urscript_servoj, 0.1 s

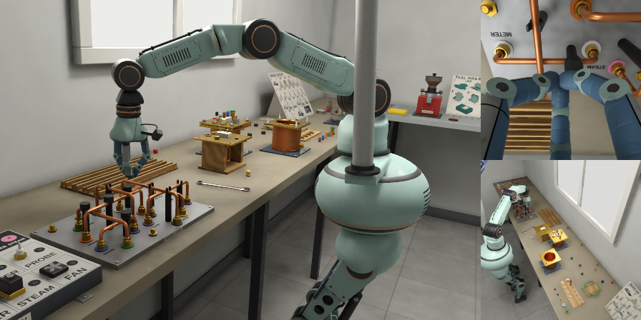R joints -48 57 51 -5 68 -10, 444 501 952, 0 -1 -100, 50 87 0, 0, tips 0 -9 144, 7 2 145, -6 3 145. Torso joints 303. Base. Camera -290 1300 1306, 44 -85 -28, -88 -47 5
servoj([-0.8391, 0.9981, 0.8930, -0.0880, 1.1861, -0.1798])
rq_move(255)
set_thumb([0.000, -0.009, 0.144])
set_index([0.007, 0.002, 0.145])
set_middle([-0.006, 0.003, 0.145])
set_torso([0.303])
set_base([0.000, 0.000, 0.0000])

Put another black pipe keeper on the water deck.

servoj([-0.7887, 0.8852, 1.0860, -0.0872, 1.1042, -0.2244])
rq_move(190)
set_thumb([0.000, -0.027, 0.146])
set_index([0.023, 0.012, 0.146])
set_middle([-0.022, 0.013, 0.147])
